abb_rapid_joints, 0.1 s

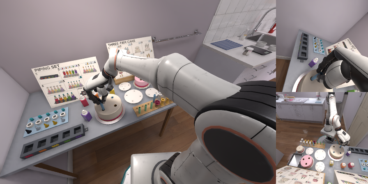R joints -31 -4 112 21 61 -86, 419 355 988, 1 2 -100, 14 99 2, 4, tips 21 52 176, 34 75 178, 9 80 178, -14 61 79, -32 59 72. Torso joints 392. Base. Camera 21 154 1459, 70 -3 -72, -5 -100 0
MoveAbsJ [-30.8,-3.9,112.0,21.2,60.7,-86.2], vmax, fine, tool0;
g_MoveTo 4.2;
Set_thumb [21.4,52.4,176.3];
Set_index [33.6,75.5,177.8];
Set_middle [9.2,80.2,177.7];
Set_ring [-14.1,60.6,79.1];
Set_little [-31.6,59.3,72.0];
Set_torso [391.5];
Set_base [0.0,0.0,0.0];

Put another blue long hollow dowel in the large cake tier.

MoveAbsJ [-30.9,-2.9,114.6,24.0,57.4,-88.0], vmax, fine, tool0;
g_MoveTo 0.0;
Set_thumb [22.3,62.8,173.3];
Set_index [32.2,70.8,176.3];
Set_middle [8.9,75.2,175.6];
Set_ring [-14.3,60.9,78.8];
Set_little [-30.3,58.7,72.7];
Set_base [-0.1,0.0,0.0];
